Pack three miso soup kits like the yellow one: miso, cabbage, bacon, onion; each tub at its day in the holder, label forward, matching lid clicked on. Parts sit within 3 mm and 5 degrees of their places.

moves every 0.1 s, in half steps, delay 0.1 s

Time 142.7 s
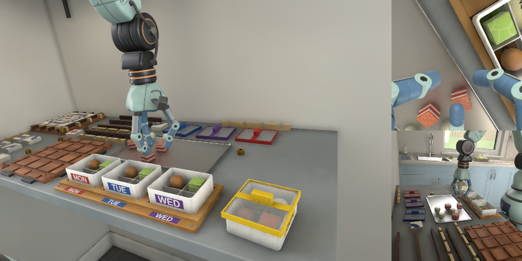C520 R468555389500600500400500491042t500471646i525514647m475515646e444426339

R469512538500466500500
R484508521500482500500
hold
hold
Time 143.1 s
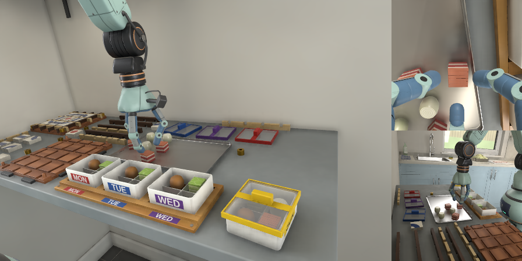C520 R460558398500600499407500463041t500471646i525514647m475515646e442429345

hold
hold
R494512502
R488522504
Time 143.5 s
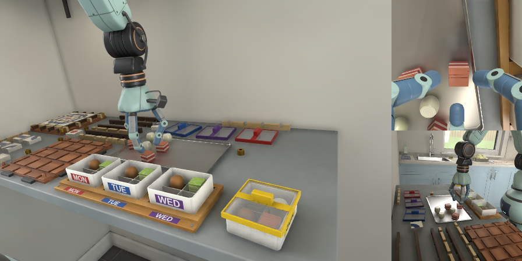C520 R460558398500600500407500463041t500471646i525514647m475515646e443429345

R490526503
R494522502
R497514500
hold
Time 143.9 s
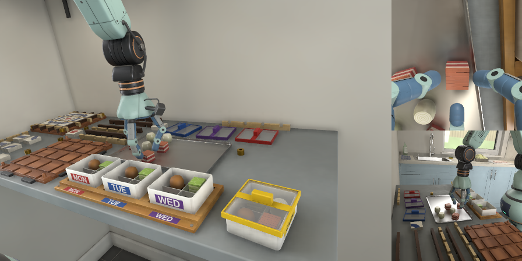C520 R458563399500600500407500463041t500471646i525514647m475515646e443431348

hold
R500500500t500505500i495497500m504497500
Rt500511500i489494500m510494500
Rt500511500i490494500
Rt500502499i496498498m503498499
